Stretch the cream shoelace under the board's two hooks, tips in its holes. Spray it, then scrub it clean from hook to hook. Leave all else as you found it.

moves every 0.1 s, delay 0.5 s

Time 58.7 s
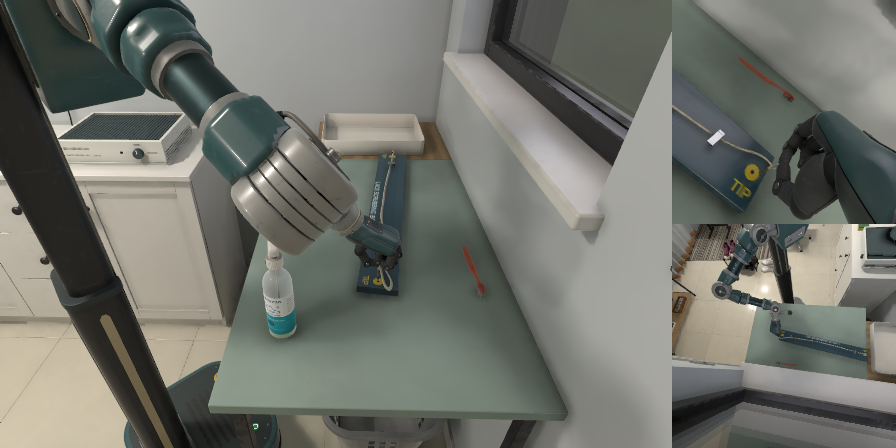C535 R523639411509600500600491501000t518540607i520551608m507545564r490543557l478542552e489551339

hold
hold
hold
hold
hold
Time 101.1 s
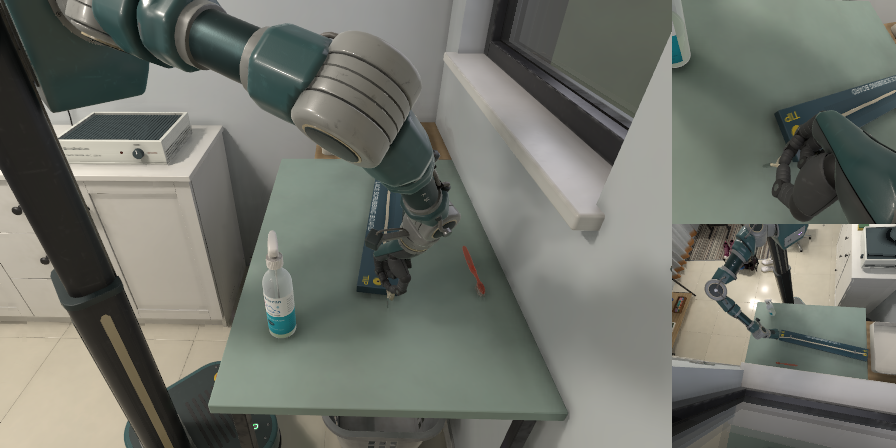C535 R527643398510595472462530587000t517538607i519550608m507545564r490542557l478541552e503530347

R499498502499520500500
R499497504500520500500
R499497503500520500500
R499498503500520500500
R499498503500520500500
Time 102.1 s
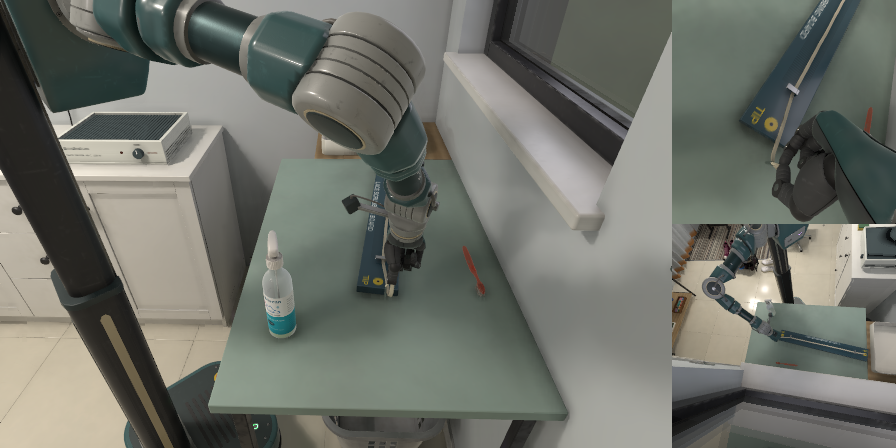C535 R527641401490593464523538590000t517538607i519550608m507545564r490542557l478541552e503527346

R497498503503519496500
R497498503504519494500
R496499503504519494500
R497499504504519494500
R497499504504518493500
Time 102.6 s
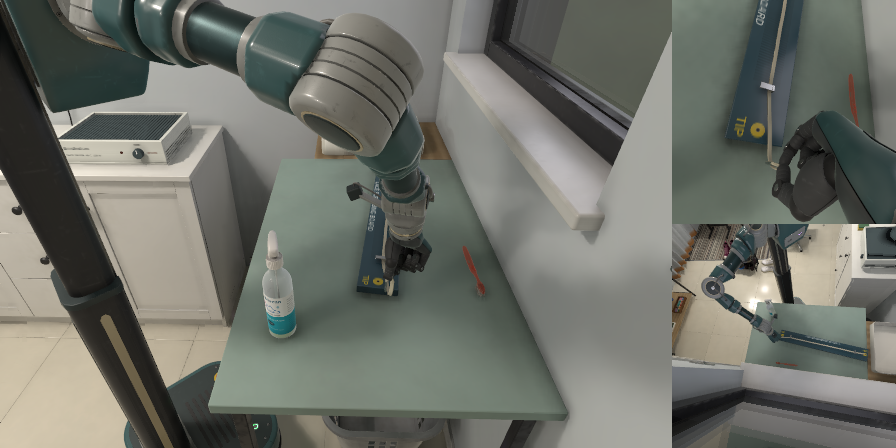C535 R528640403478593470553537576000t517538607i519550608m507545564r490542557l478541552e502528345

R497499503504518493500
R496499503504519493500
R496499504504519494500
R495499505504518493500
R495499505503518492500e502507505
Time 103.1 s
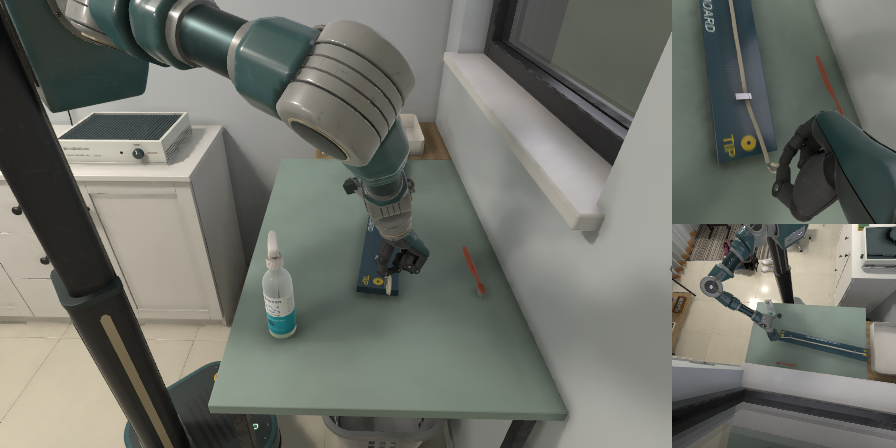C535 R527640405480596483579526555000t517538607i519550608m507545564r490542557l478541552e500529342

R493499504502518491500e503508507
R493499505501518491500
R491499505501518491500
R492499505500517491500
R492499505500515492500
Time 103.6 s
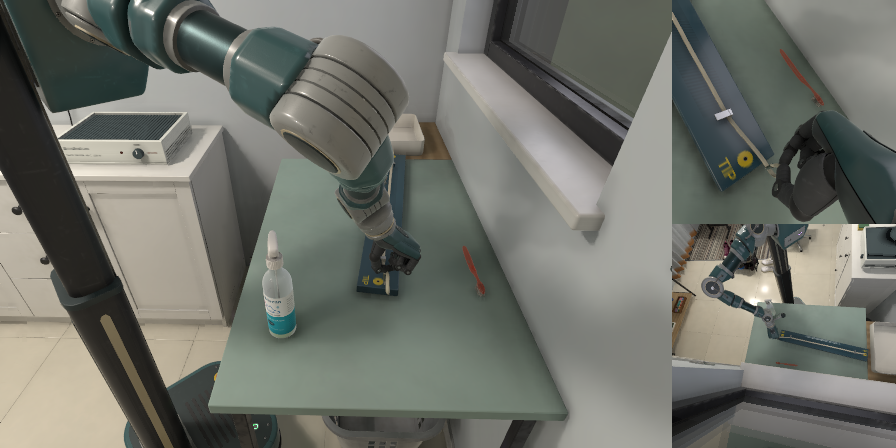C535 R526640407488599496595512528000t517538607i519550608m507545564r490542557l478541552e499532342

R494499504500511493500
R496499502500507496500
hold
hold
hold
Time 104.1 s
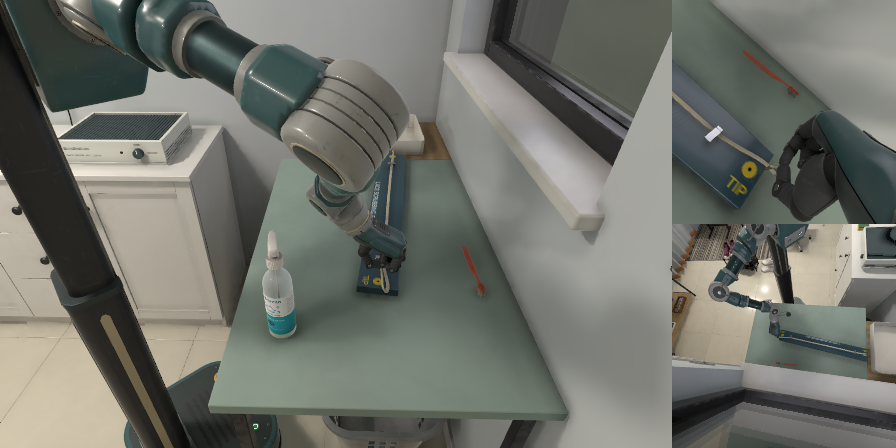C535 R523639410503600500600497498000t517538607i519550608m507545564r490542557l478541552e501539348

hold
hold
hold
hold
hold
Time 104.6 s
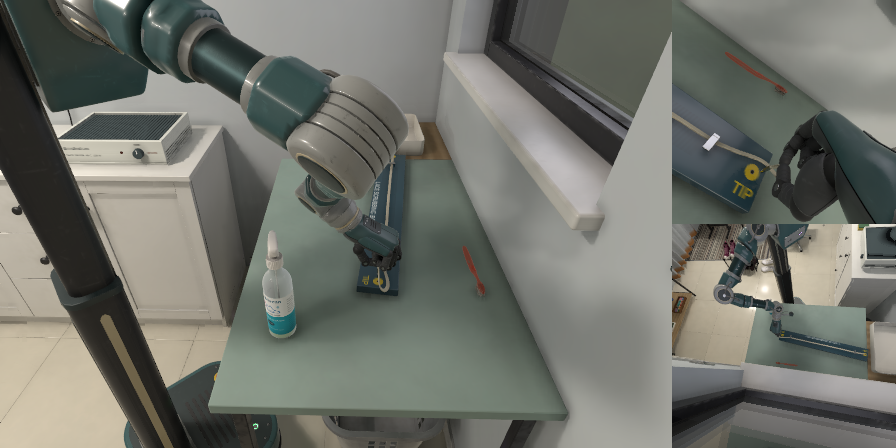C535 R523639410508600499599492489000t517538607i519550608m507545564r490542557l478541552e501541349

hold
R499503502
R499506504
R499507505
R499506504
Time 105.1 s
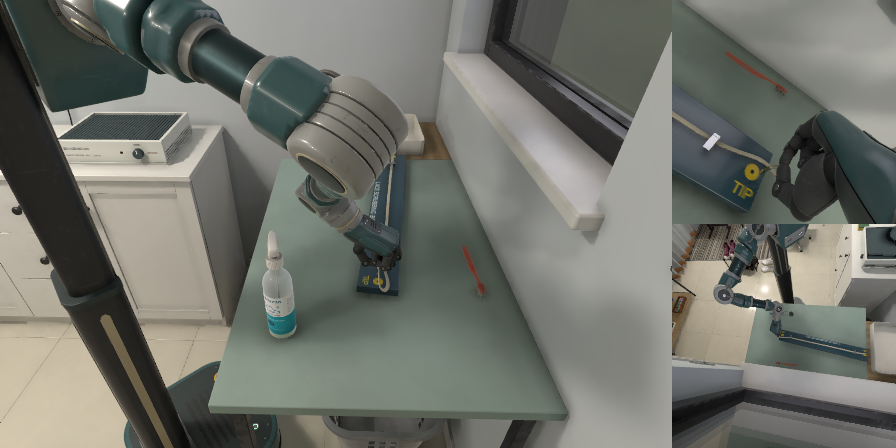C535 R523639410508600499599492489000t517538607i519550608m507545564r490542557l478541552e501541349

hold
hold
hold
R499500500
R499501500
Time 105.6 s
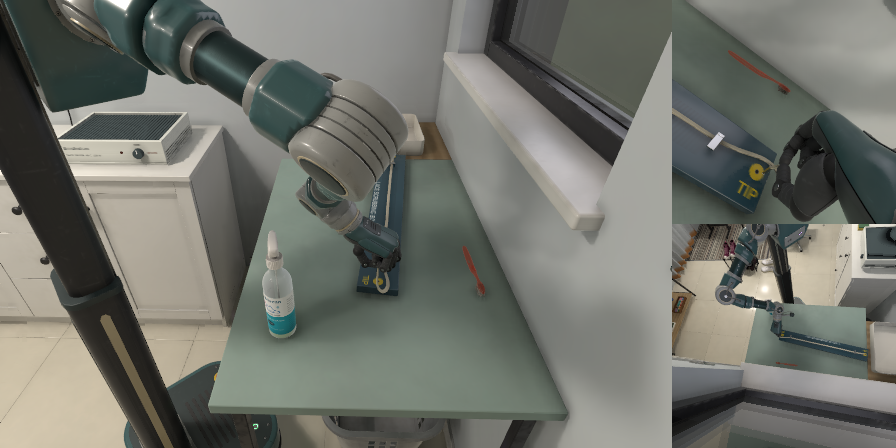C535 R523641412508600499599492489000t517538607i519550608m507545564r490542557l478541552e502544352

R500502500
R500502499
R499503499
R499503499
R499503499
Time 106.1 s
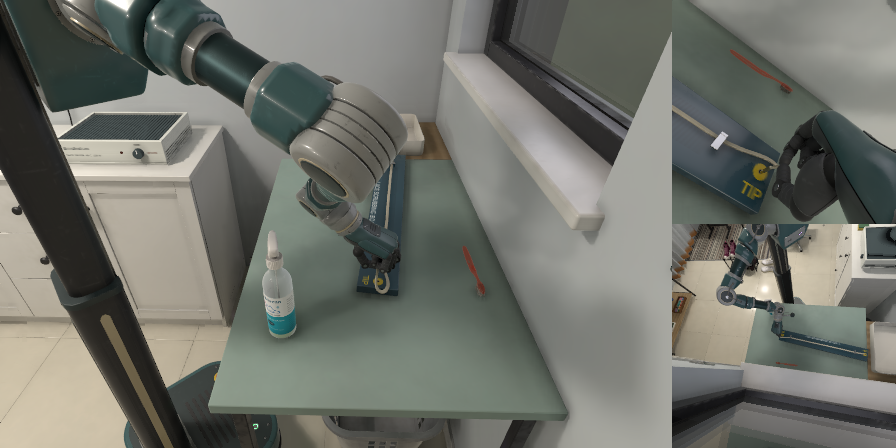C535 R523642412508600499599492489000t517538607i519550608m507545564r490542557l478541552e502544352

R500502499
R499502499
hold
R499500500
hold
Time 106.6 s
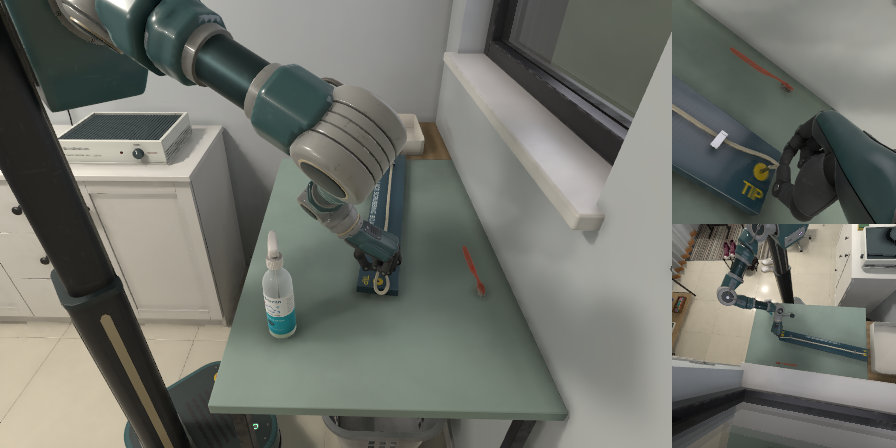C535 R523644412508600499599492489000t517538607i519550608m507545564r490542557l478541552e502545352

hold
R499498500
R499497500
R500496500
R500496499
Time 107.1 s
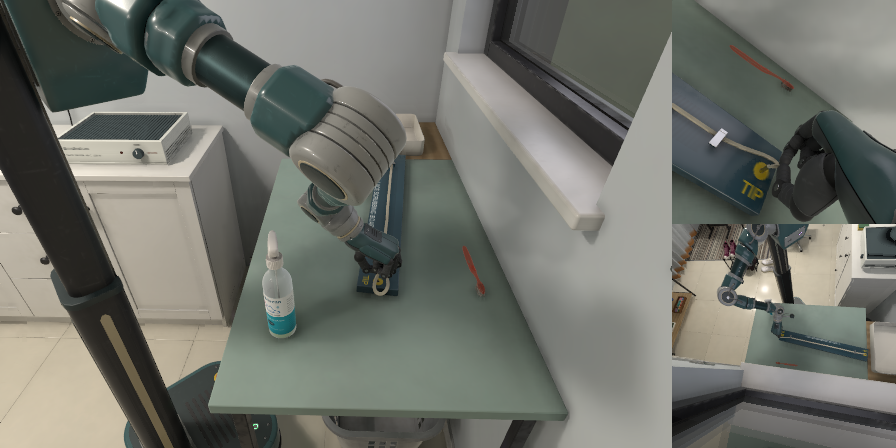C535 R524645411508600499599492489000t517538607i519550608m507545564r490542557l478541552e502545352

hold
hold
R499500501
R499502501
R499503500
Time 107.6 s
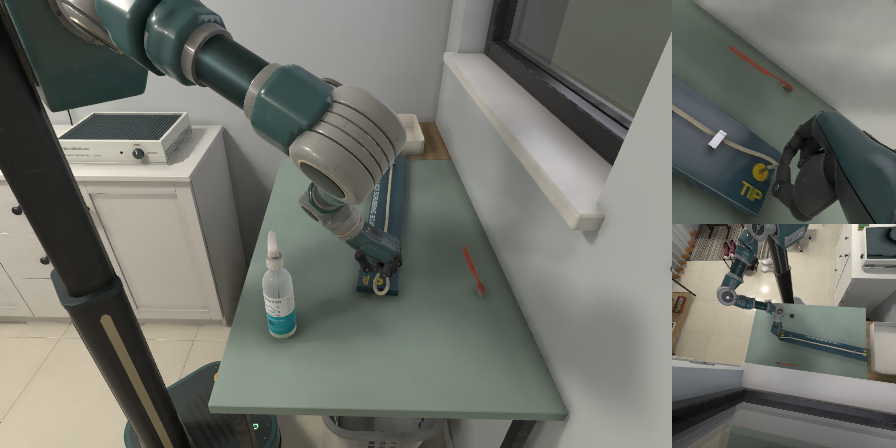C535 R524644411508600499599492489000t517538607i519550608m507545564r490542557l478541552e502544352

R498503499
R498502500
R498502500
hold
hold
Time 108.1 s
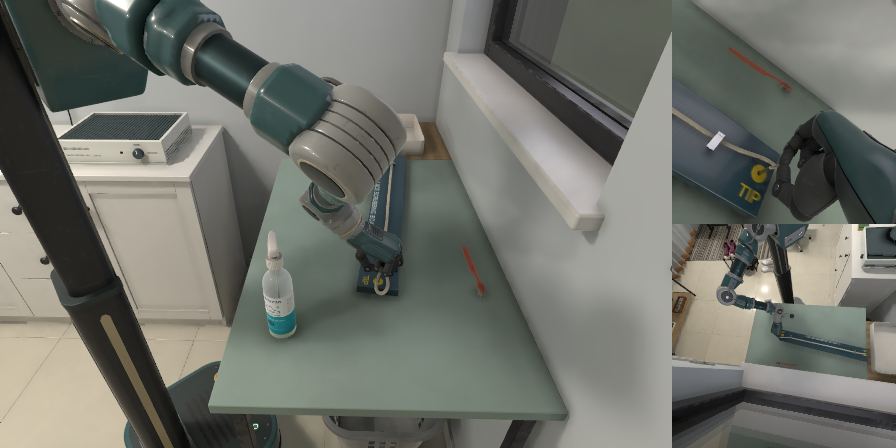C535 R524644411508600499599492489000t517538607i519550608m507545564r490542557l478541552e502544352

R499499501
hold
hold
hold
hold
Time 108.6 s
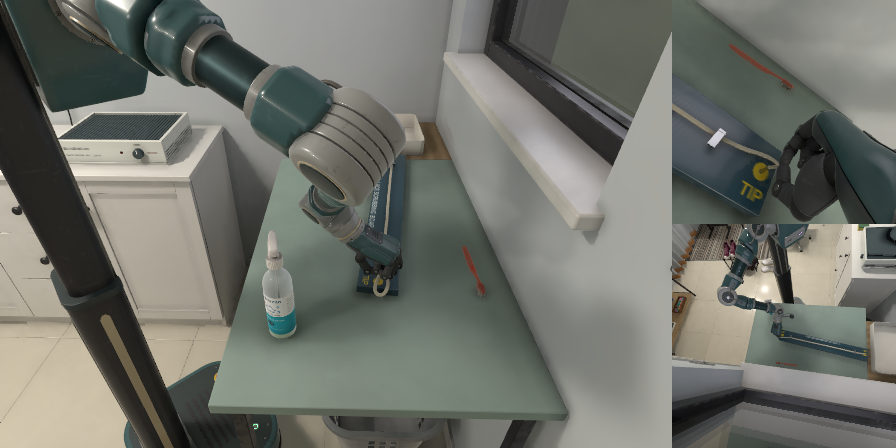C535 R524645411508600499599492489000t517538607i519550608m507545564r490542557l478541552e501545352

hold
hold
hold
hold
hold
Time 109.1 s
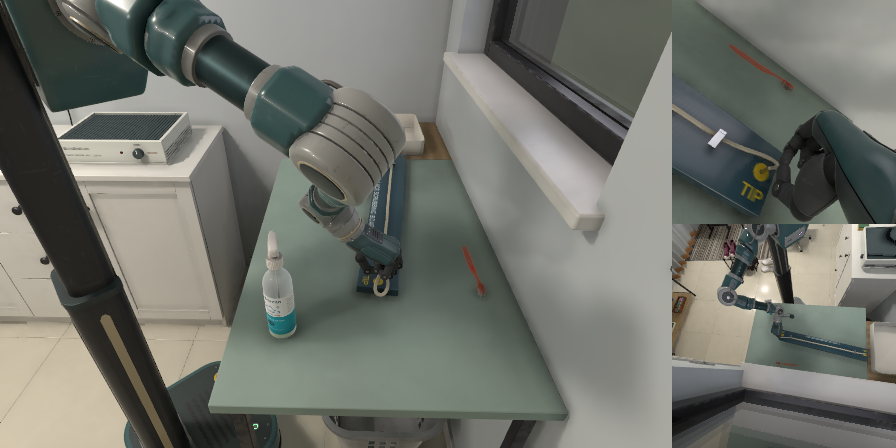C535 R524645411508600499599492489000t517538607i519550608m507545564r490542557l478541552e501545352

hold
R498501500
R498502500e502499503
R498502501
R498502502
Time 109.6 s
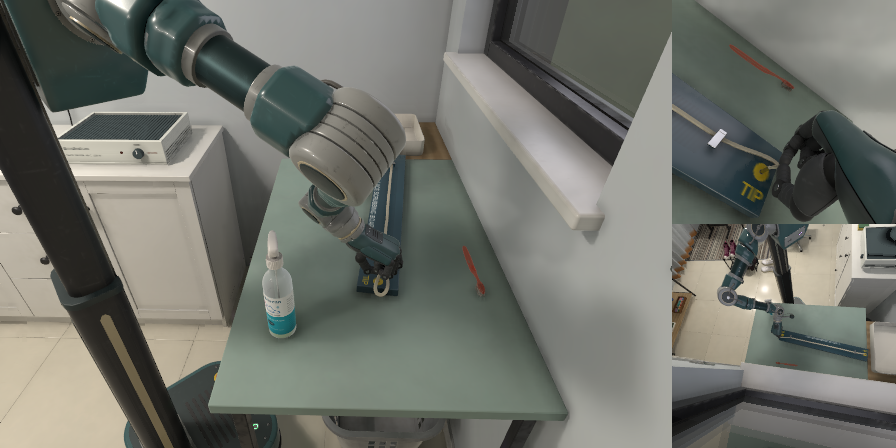C535 R524645411508600499599492489000t517538607i519550608m507545564r490542557l478541552e501545352

hold
R499500502
R499499503
R499500503
R499500503
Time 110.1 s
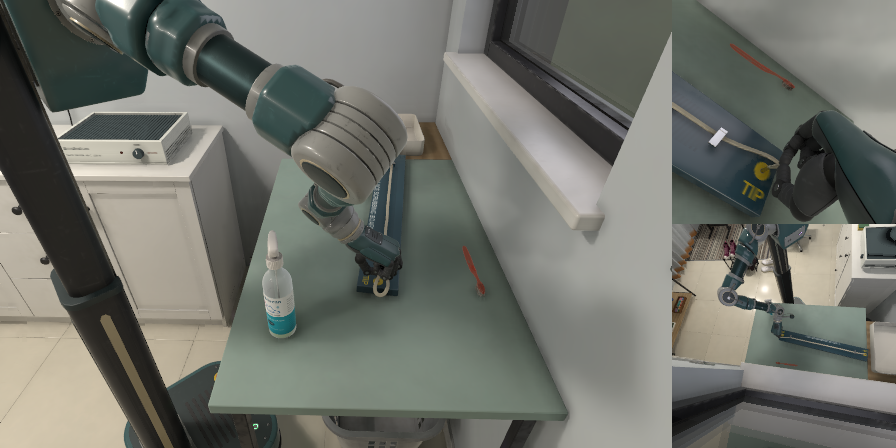C535 R524646412508600499599492489000t517538607i519550608m507545564r490542557l478541552e502545353

R499500502
R499501502
R499503501
R498505500
R498505500
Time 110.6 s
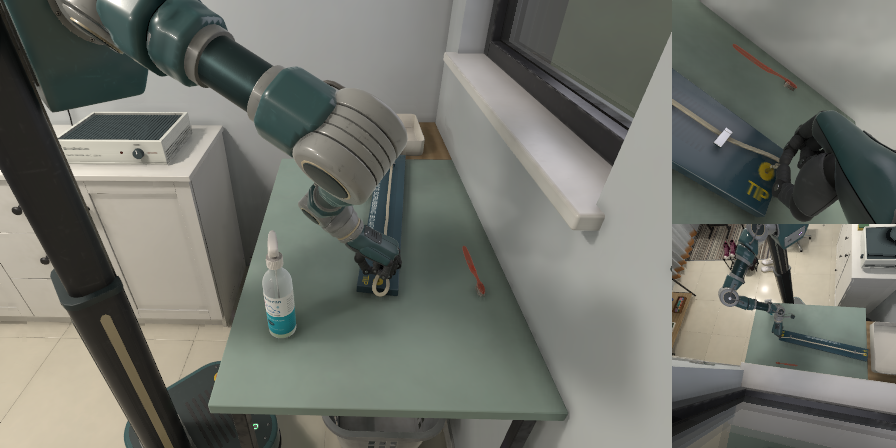C535 R524647413508600499599492489000t517538607i519550608m507545564r490542557l478541552e502546354

R498505500
R499504500
hold
R499500500
hold
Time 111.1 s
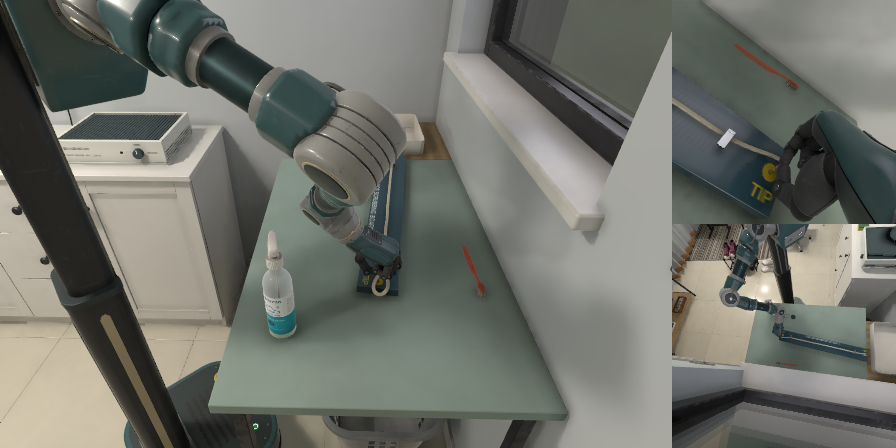C535 R524648413508600499599492489000t517538607i519550608m507545564r490542557l478541552e502547355

hold
hold
hold
hold
hold
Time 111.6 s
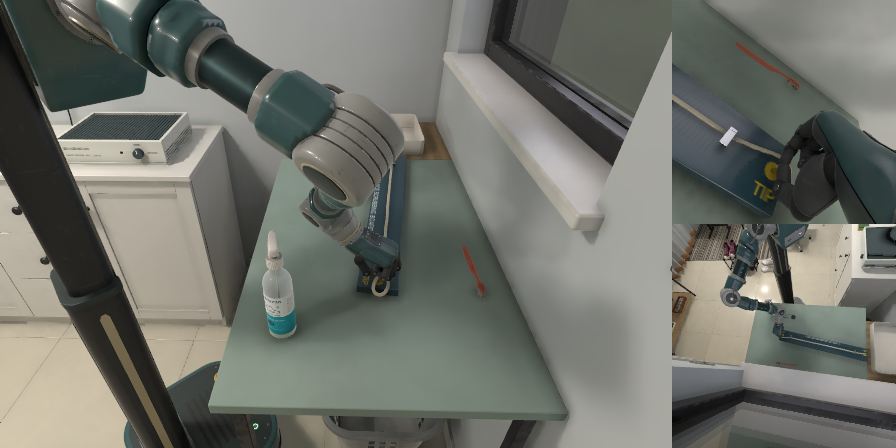C535 R524648413508600500599492489000t517538606i519550607m507545564r490542557l478541552e502547355

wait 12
R498497499
R498492499t500503499i500498499m500500501r500500501l500500501
R498488500t500496501i499507500m500498504r500500502l500500503
R499482501t500490500i498515500m500497506r500498506l500499503
R499469500t500488501i498516500m499499507r500499504l501498506
R498459499502498501500
R495463495506494503500t500496500m500501504r500500502l501499504
R491474491510490506500r500500502
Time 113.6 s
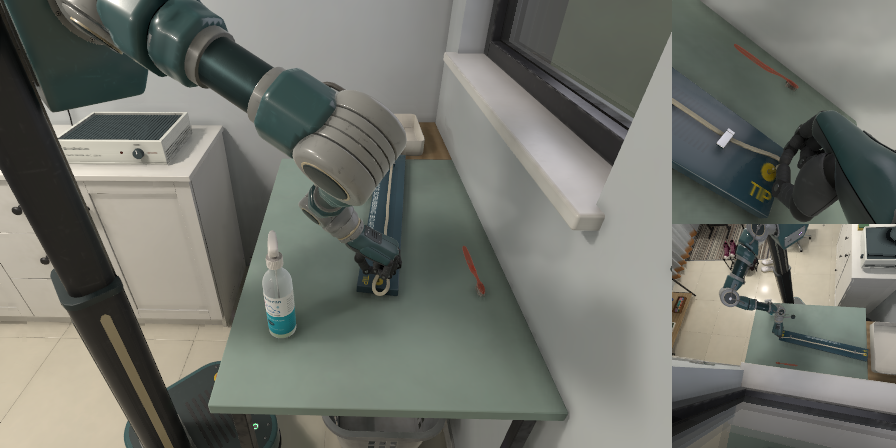C535 R524646413508600499599492489000t517538606i519552607m507544566r490542558l478541553e502546354

R489483489512488508500r500500502
R488487490513487509500r500500502
R488489490513487509500
R489489490513487509500r500499501
R489489490513487508500
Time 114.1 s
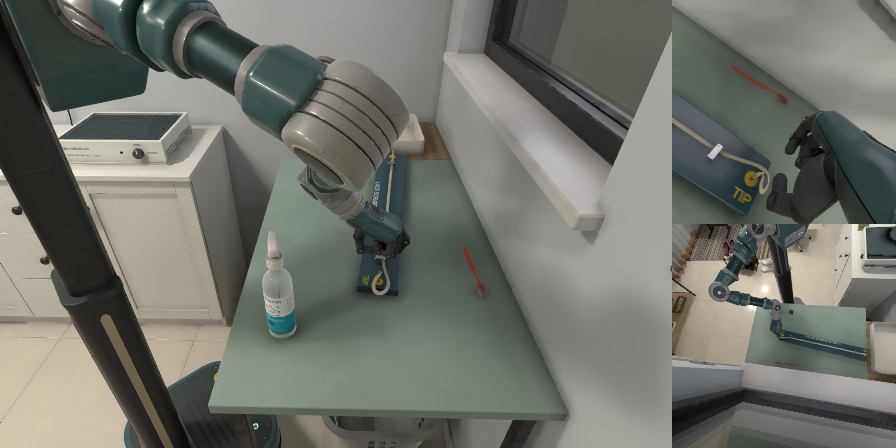C535 R522630412504600507600497496014t517527607i517568607m506543574r490541564l479539559e499534343

R489490490513487508500
R489490490513487508500
R490490490513488509500
R491490491512489508500
R491491492510489507500
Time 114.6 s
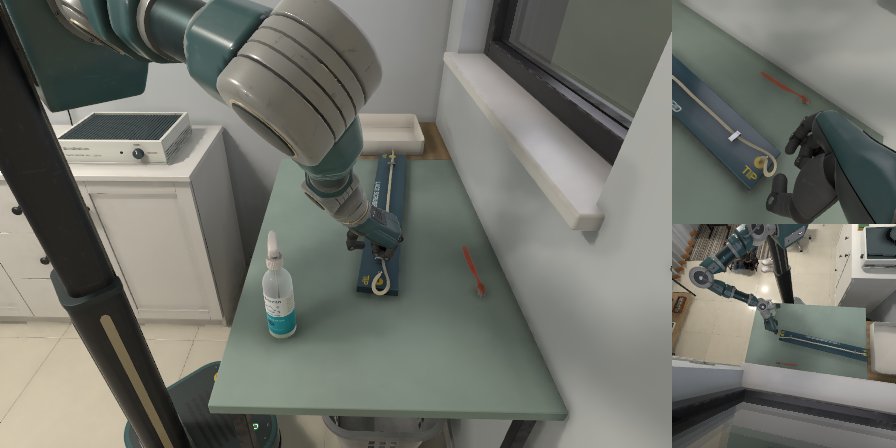C535 R516624407485595528597510520014t517526607i517568607m507543574r490540566l479539560e490519330

R490492492510489507500
R490491492511489508500e487506491
R490489493513488509500e494504495
R490489492513487508500e500502501
R491489492513487508500e505502504
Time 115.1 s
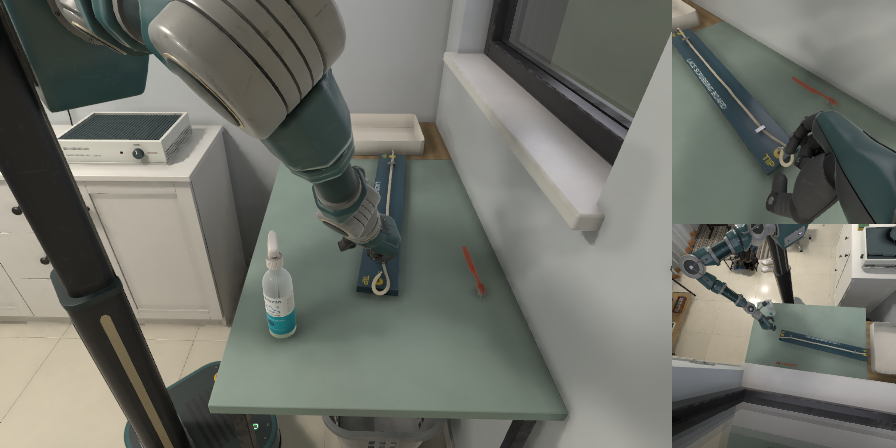C535 R510619403465584541589516543014t517526607i517568607m507543574r490540566l479539560e483513324

R490490493513487508500e510503506
R489490493513487509500e513505509
R489491492513487509500e515506510
R489491493513487509500e517507513
R489491493512487509500
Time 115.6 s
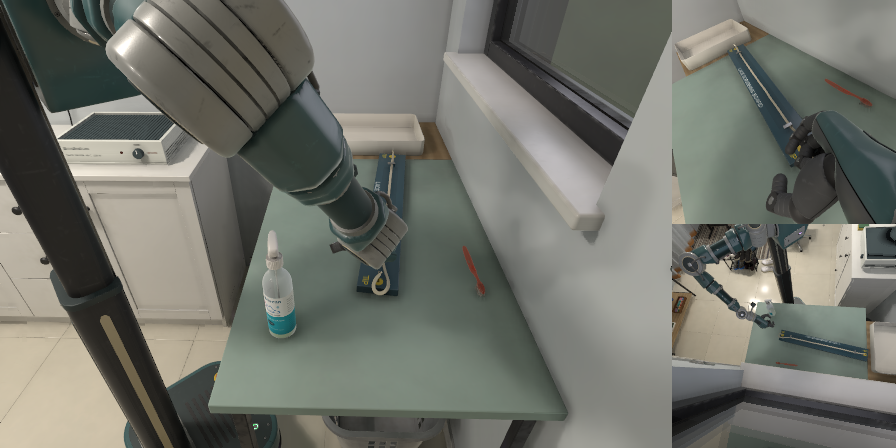C535 R505614398444568547575516565014t517526607i517568607m507543574r490540566l479539560e480515322

R489491493512487509500
R489491493513487508500
R488491493513487508500
R488491493512487509500
R488491493512487509500e514517517
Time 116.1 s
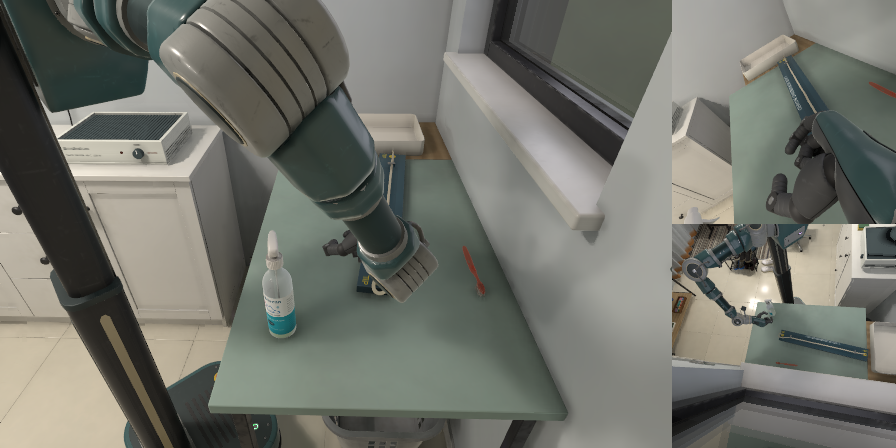C535 R498608394423546544553508584014t517526607i517568607m507543574r490540566l479539560e487517327

R488491493513487509500e510517515
R487491493513487509500e510519515
R487491493512487508500e512518517
R489492495511488508500e510514517
R491493496509490507500e507512514
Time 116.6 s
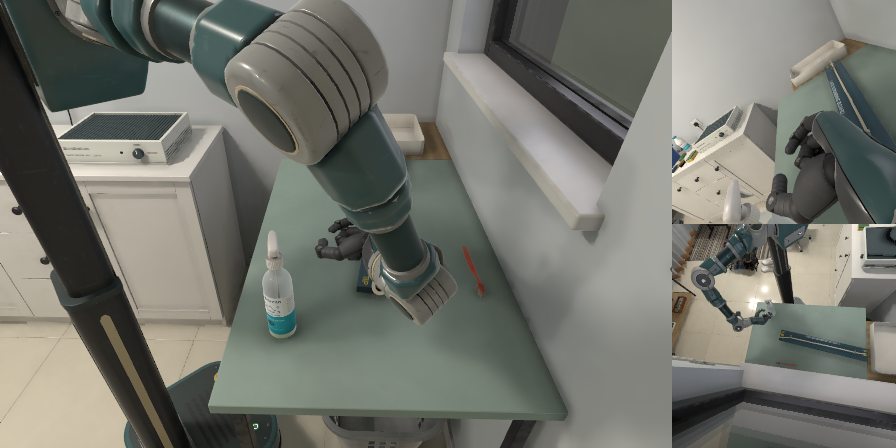C535 R493604390410527534534496594014t517526607i517568607m507543574r490540566l479539560e494524334

R492495497507493505500
hold
hold
hold
Ri500501502
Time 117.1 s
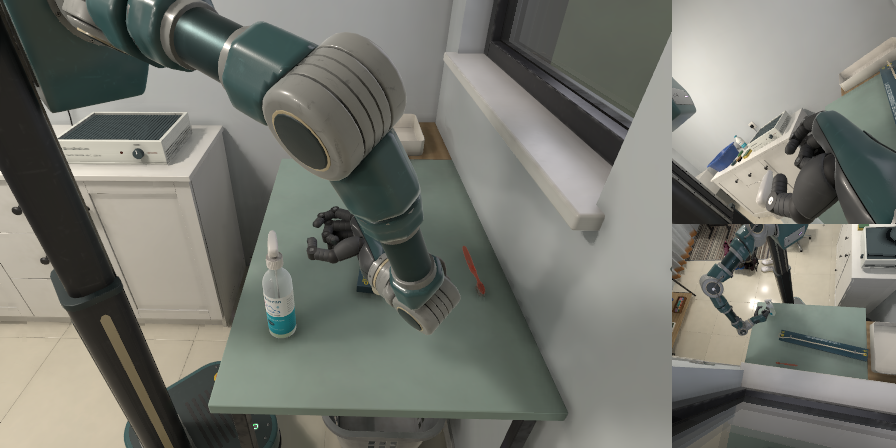C535 R487599386402508518516480597014t517526607i517568607m507543574r490540566l479539560e499531341

Rt500495507i499507510m499501510r500500503
Rt501482516i500521517m498508529r500501523l501498511
Rt501472517i501532514m498535547r498524549l499508536
Rt498469509i504528506m498555539r496556551l494538547
Rt499479502i505516500m499549521r497559532l491565530
Rt497490499m500527504r500540508l494556508
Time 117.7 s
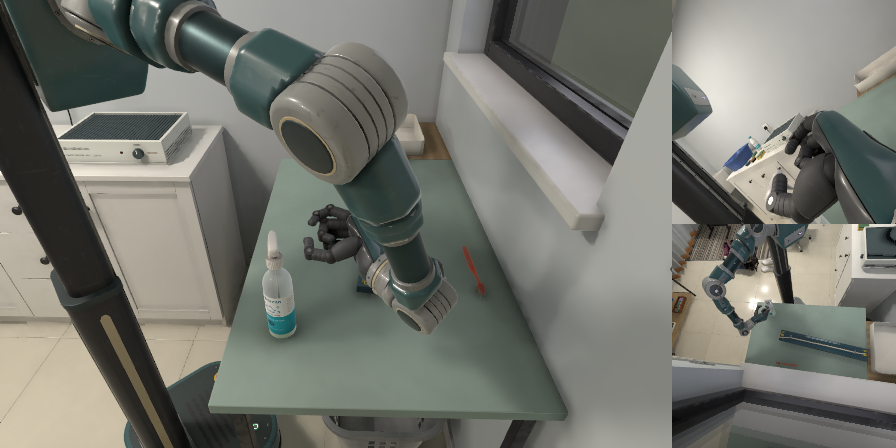C535 R486598386401506515513477596016t517525608i517570611m506543576r490540566l479539560e499532342

Rt498495499m500515500r501519498l498528495
Rr501510498l501508496
Rl500504497
R495507500
R491518501
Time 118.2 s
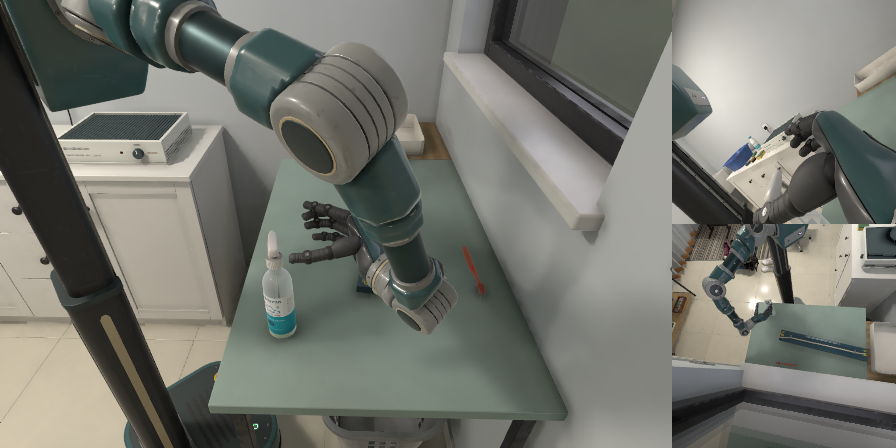C535 R486598386401506515513477596096t517490624i521605624m504598626r487597623l471595607e499532342

R486531503
R482540504
R478538504500499500500
R475528504
R474516503
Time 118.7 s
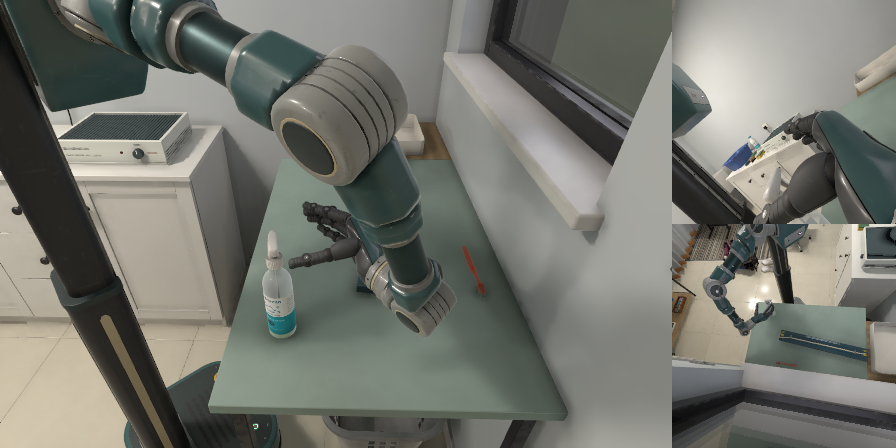C535 R485602386401506515513477596096t515488623i521605624m504607625r488607621l472601604e500534344

R472507503
R471503504
R471502504
R473502504
R476501503
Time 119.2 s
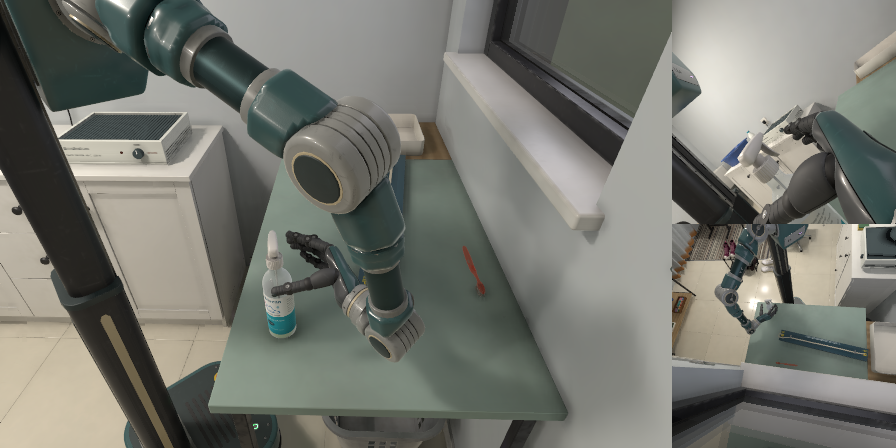C535 R475618388401505514513477597096t515488623i521605624m504607625r488607621l472601604e500547351

R482501502
hold
hold
hold
hold
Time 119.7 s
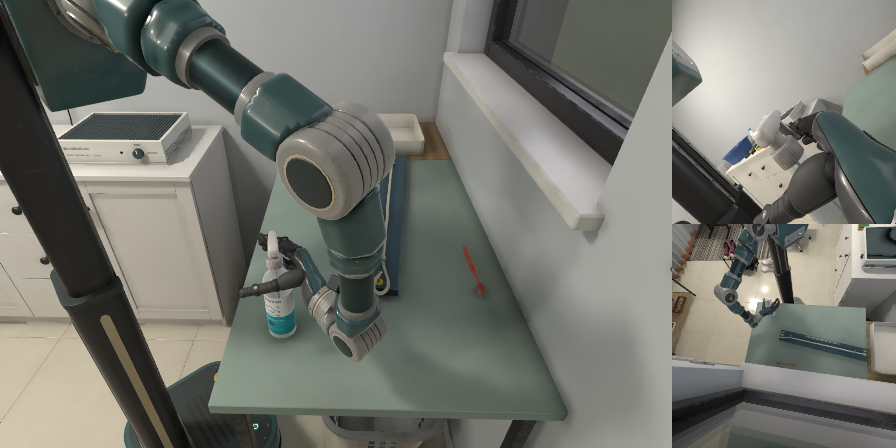C535 R461619390401505514512477597096t515488623i521605624m504607625r488607621l472601604e498547349

Rt501503501i500499500m500498500r500499500l500501500
Rt503514502i500501500m500486501r500490502l499491504
Rt504525503i500499500m500485501r499485503l496489505
Rt504526502i500497500m499487501r496485502l497487505
Rt503525499m499485499r496485501l498486504
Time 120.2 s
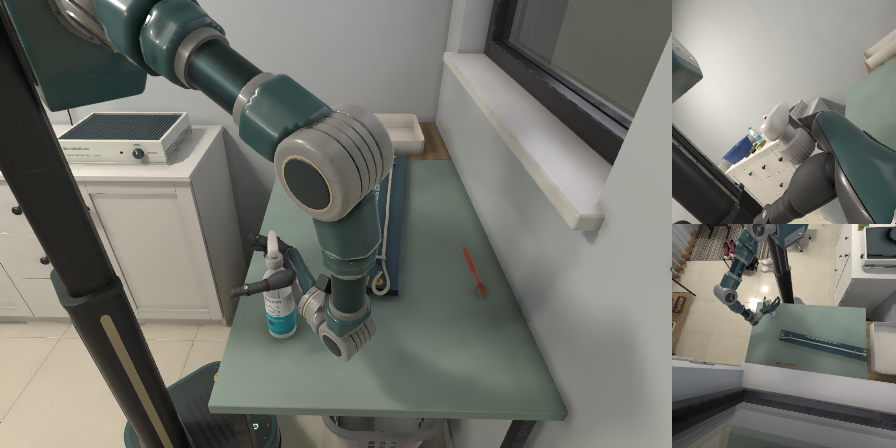C535 R459619390401506514512477597096t515488623i521605624m504607625r488607621l472601604e498547348

Ri500495501m500485499r498485500l498486503
Rm501486498r501485499l499486502
Rm502486497r502486498l501487501
Rm501486496r502486497l503487500
Rm501487495r502486497l504488499
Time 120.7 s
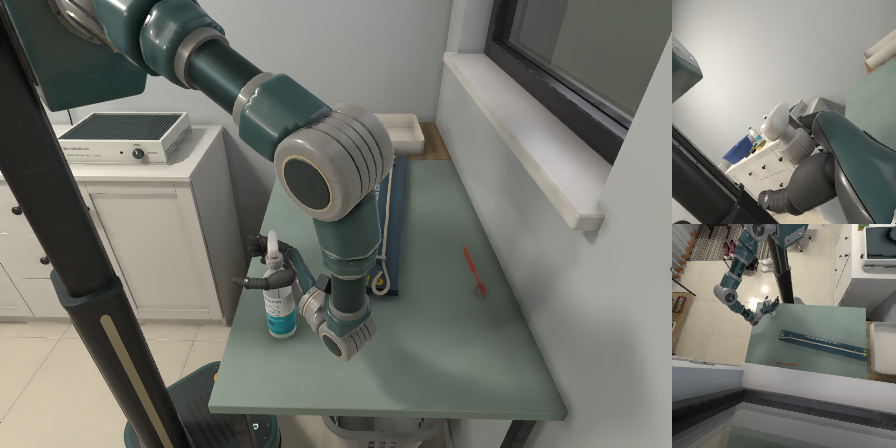C535 R459619390401506514512477597064t519516626i521602625m503589626r484589624l469586610e498547348

Rm500487494r502487496l505488498
Rm500488494r502487495l505488497
Rm500488493r501487494l505489497
Rm500489492r501488494l504489496
Rm500489492r501488493l504489495
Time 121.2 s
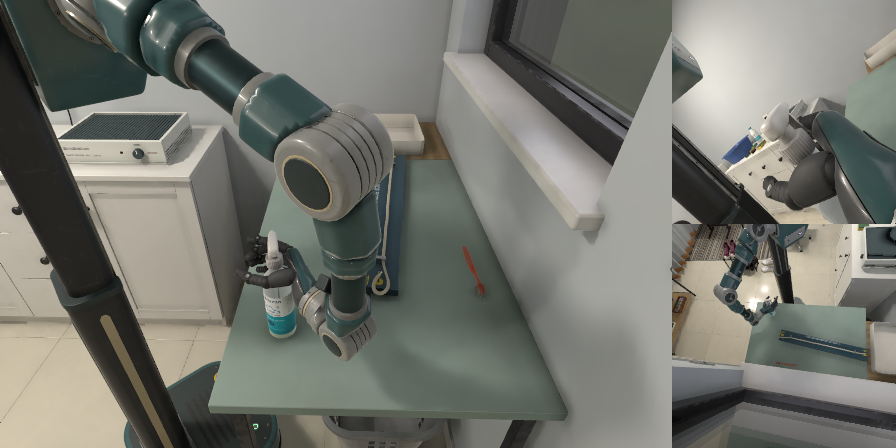C535 R459619390401506514512477597041t520526624i521599626m505565621r486566621l470565612e498547348

Rm501490491r502489492l504489495
Rm500491491r502490492l504490494
Rm500492491r502490491l505491493
Rm500492490r501491491l504492493
Rm500493490r501492490l505492492
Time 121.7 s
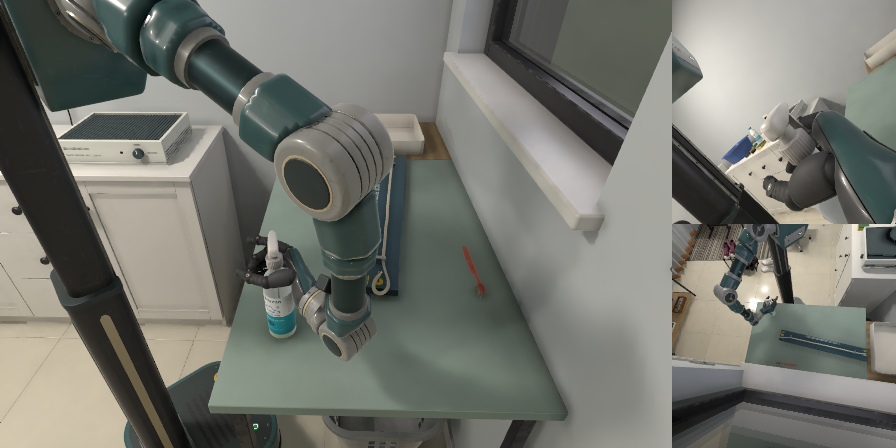C535 R459619390401506514512477597032t520526624i521598626m505547610r488546612l477547606e498547348

Rt499500501m500494490r501492490l506493492
Rt498501501m500495490r501493490l507493491
Rt497502501m500496491r501494490l506494492
Rt496504499m501498492r500496492
Rt496506498m501497491r500498493
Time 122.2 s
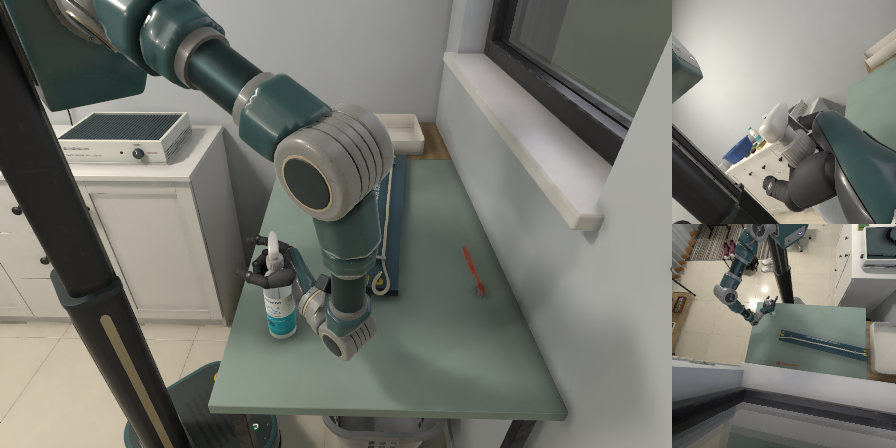C535 R459619390401506514512477597026t520525624i521598626m505533595r491531599l481532597e498547348

Rt496507497m501497490r500498493
hold
Rt496499501r500498493
Rt496497502r500497492
Rt496497501
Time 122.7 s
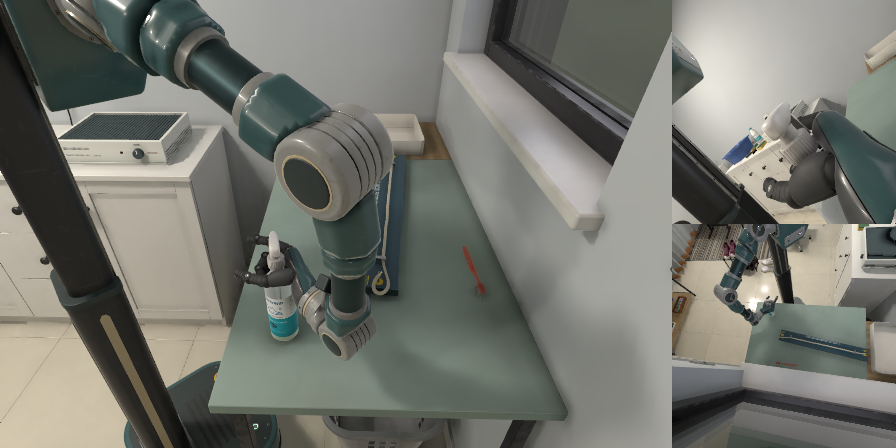C535 R459619390401506514512476596023t518526625i521598626m506528585r492524589l482528592e498547348

hold
Rt498505498i500497500
Rt499507498i500486502m500499494r500498493
Rt499507498i500485502
Rt498503499i500485501
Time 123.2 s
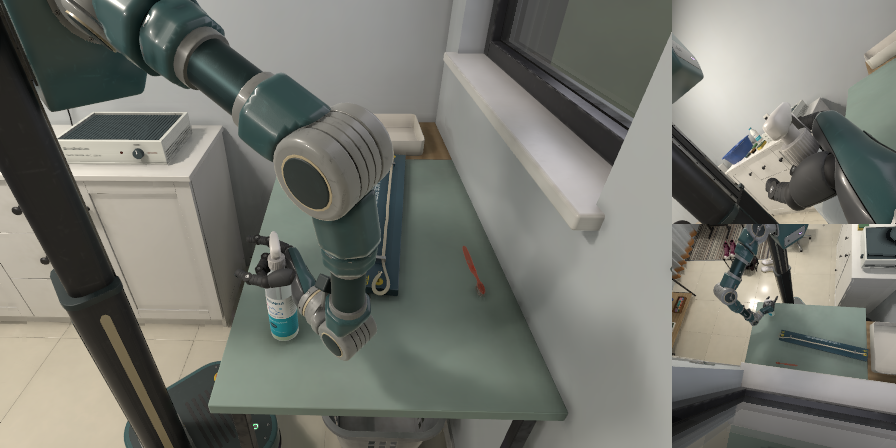C535 R459619390401506514512477596024t516524625i521598626m506527583r492524588l482528592e498547348

Rt497501500i500488500l506497495
Rt497499500
Ri500493499
Ri500494499l507497495
hold
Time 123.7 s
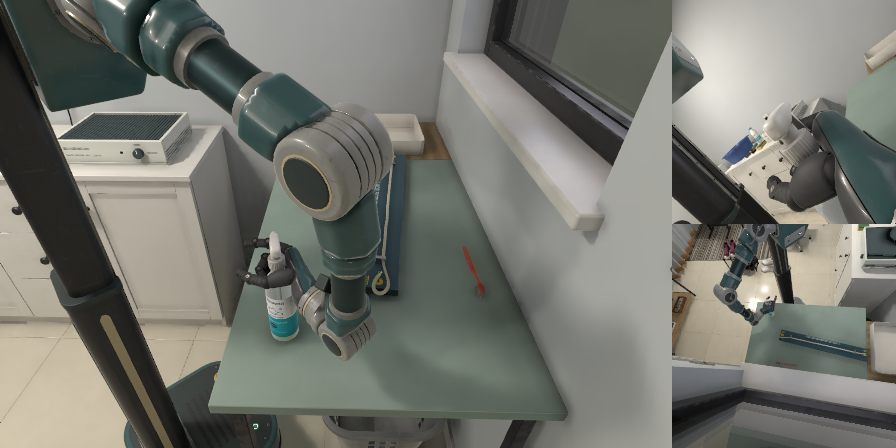C535 R459619390401506514512477596012t516528623i521583627m506527583r492524588l482528592e498547348

hold
R499491501
R499481502e503484493
R501474507
R504472514
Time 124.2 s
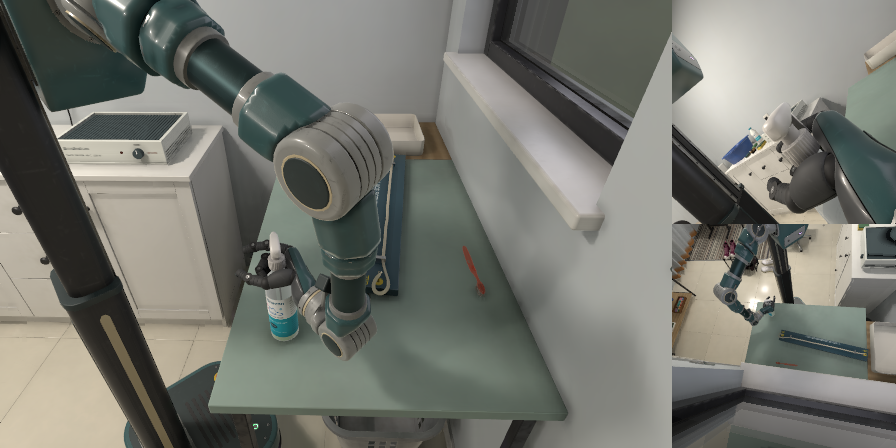C535 R459619390401506514512477596009t515526623i521572626m506527583r492524588l482527591e498547348

R509469525
R513468536498502500500
R516478544493506502500
R517491547489510504500
R517500548487512504500
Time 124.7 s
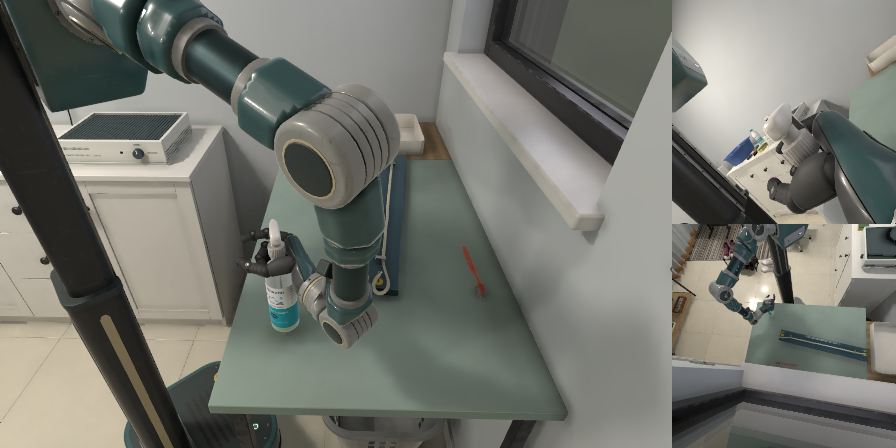C535 R460610393401506514513477597008t515526623i521572626m506527582r492524588l482527591e499539344

R517503548486513504500
R516503547486514504500
R516503546486514504500
R516503547486514504500e507499510
R516503547485513504500
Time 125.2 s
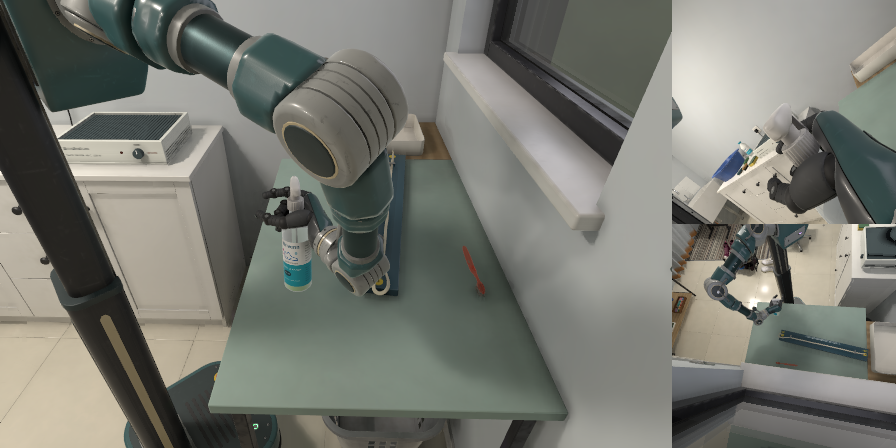C535 R469601414403503525524490597008t515526623i521572626m506527582r492524588l482527591e500534344

R515503547485513504500
R516503547486514504500
R516504548486514504500
R516506549486513504500
R517511551486512504500
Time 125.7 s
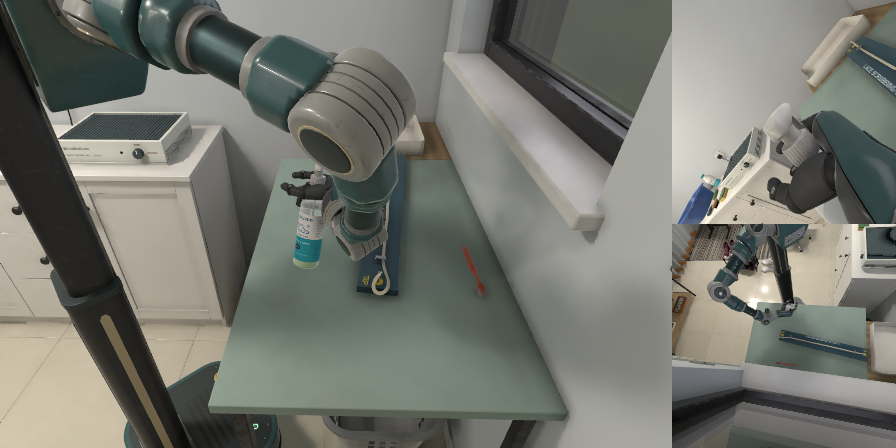C535 R479603439411504546546516588008t515526623i521571626m506527582r492524587l482527591e503534349

R518516552487511504500
R518519552488511503500
R517520553489510503500
R517521552489510503500
R518520553489510503500
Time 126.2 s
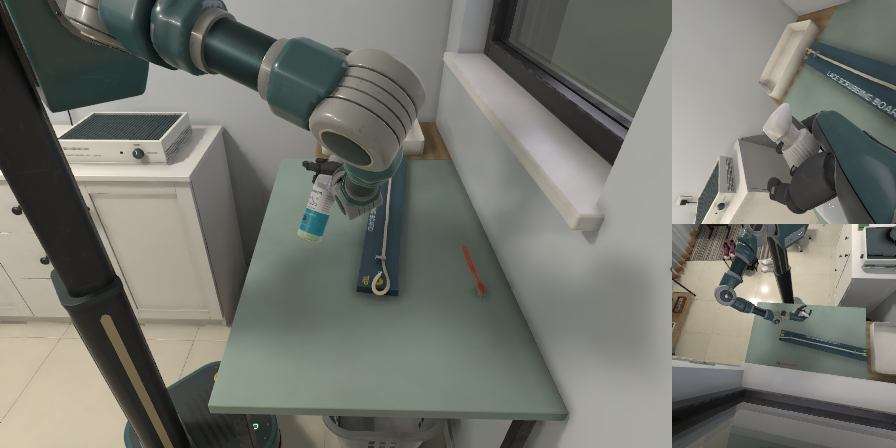C535 R489606465423510563561539569008t515526623i521571626m506527582r492524587l482527591e508538359

R518520552488511503500
R517520553488511503500
R517520553488510503500
R517520553488510503500
R517520552489510503500
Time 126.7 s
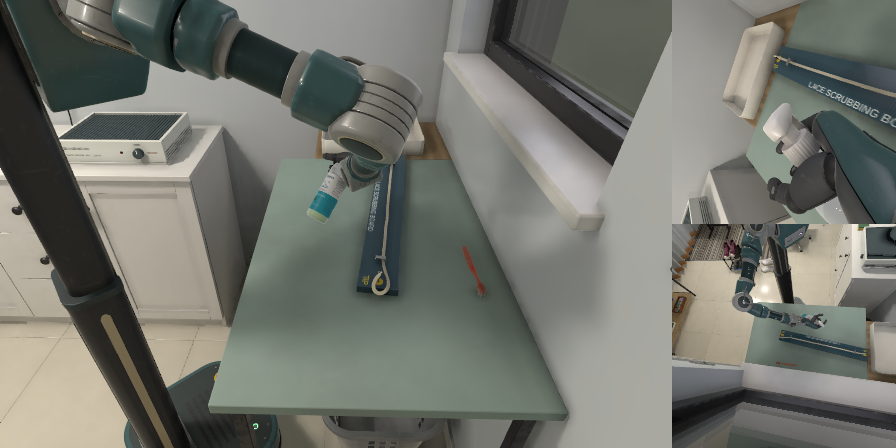C535 R500617492434517573568555549008t515526623i521571626m506527582r492524587l482527591e511547380

R514520548489509503500
R513514538491508502500
R510507528493506500500
R505503513
hold
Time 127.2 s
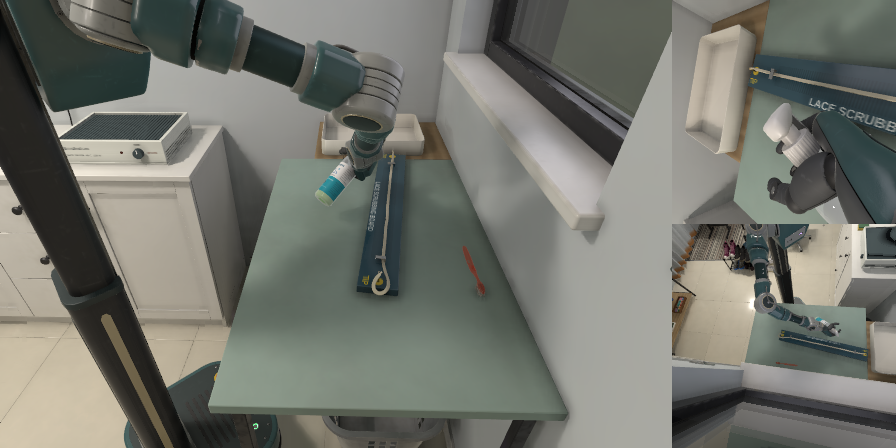C535 R510628520446528579570567525008t515526623i521571626m506527582r492524587l482527591e509547413

R498499498499501500500
hold
R497500499
hold
hold
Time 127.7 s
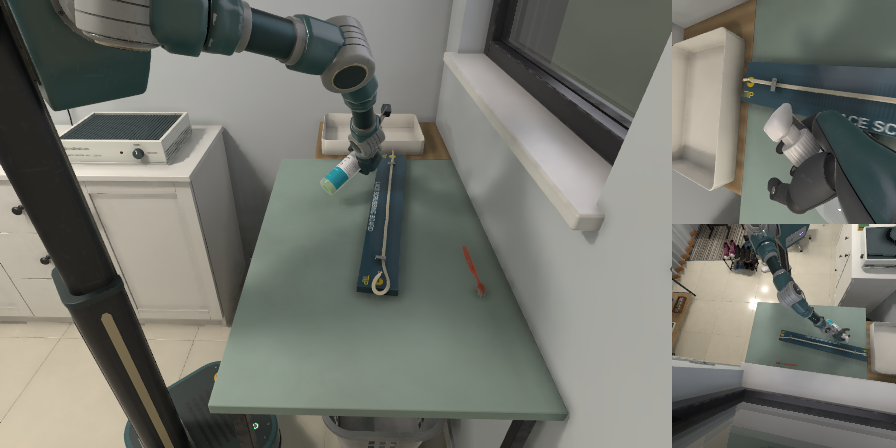C535 R515632533452534581570570513008t514526623i521571626m506527582r492524587l482527591e501541436

hold
hold
R497499498
R496499498
hold
